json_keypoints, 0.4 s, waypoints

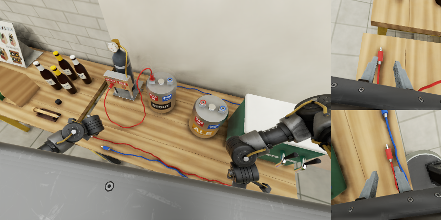R 246 -292 853, -1 -28 -96, -98 17 -4, 37. L 363 474 844, 15 55 -82, 97 -24 2, 36. Base. Camera 117 12 1599, 50 9 -86, 18 -98 0
{"right": {"points": [247.1, -258.4, 968.3, 274.1, -296.5, 854.2, 218.5, -286.9, 851.8]}, "left": {"points": [344.6, 408.3, 943.2, 390.1, 467.0, 844.8, 335.3, 480.8, 843.9]}, "base": [0.0, 0.0, 0.000]}

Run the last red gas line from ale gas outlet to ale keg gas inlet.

{"right": {"points": [236.4, -269.2, 939.0, 258.9, -319.4, 828.6, 202.8, -313.0, 828.7]}, "left": {"points": [343.7, 412.1, 926.2, 381.7, 475.4, 827.4, 325.8, 483.6, 827.4]}, "base": [-0.1, 0.0, 0.000]}
